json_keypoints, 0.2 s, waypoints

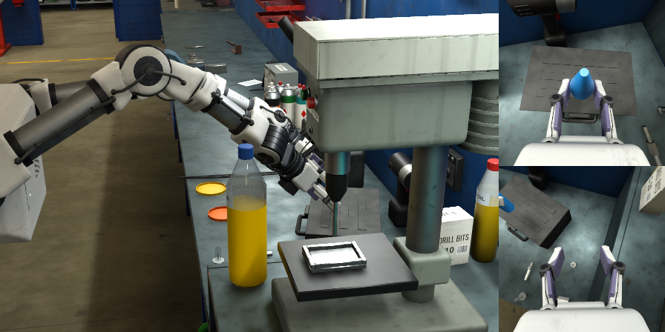R 783 -48 268, 63 23 -74, 34 -94 0, 62. L 875 274 187, 68 -21 -70, -28 -96 2, 38. Camera 416 -1383 909, 13 92 -37, 99 -15 -2
{"right": {"points": [707.2, -75.3, 357.6, 768.5, -9.2, 268.3, 796.6, -86.7, 268.2]}, "left": {"points": [793.7, 299.4, 271.8, 867.1, 246.6, 187.8, 883.3, 302.4, 186.9]}}

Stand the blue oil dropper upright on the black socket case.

{"right": {"points": [707.0, -75.9, 357.7, 768.3, -9.6, 268.6, 796.3, -87.1, 268.4]}, "left": {"points": [797.2, 302.9, 249.9, 873.4, 255.7, 166.2, 886.6, 304.4, 166.1]}}
